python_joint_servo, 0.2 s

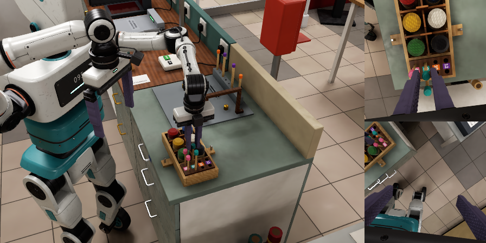R joints 152 25 -123 82 -37 100 -135, 410 -158 422, 0 0 -100, 0 -100 0, 128. L joints 98 21 -94 77 98 -91 13, 523 96 149, -2 1 -100, 69 73 0, 22. Torso joints 400. Base. Camera 905 -733 1024, -35 68 -64, 89 45 -1
right.servo_j([2.656, 0.435, -2.145, 1.432, -0.647, 1.740, -2.358])
right.gripper.move(0.128)
left.servo_j([1.710, 0.363, -1.645, 1.350, 1.712, -1.591, 0.226])
left.gripper.move(0.022)
torso.move(0.400)
base.move(0.000, 0.000, 0.000)

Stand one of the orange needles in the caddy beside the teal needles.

left.servo_j([1.723, 0.361, -1.634, 1.345, 1.720, -1.609, 0.225])
left.gripper.move(0.029)
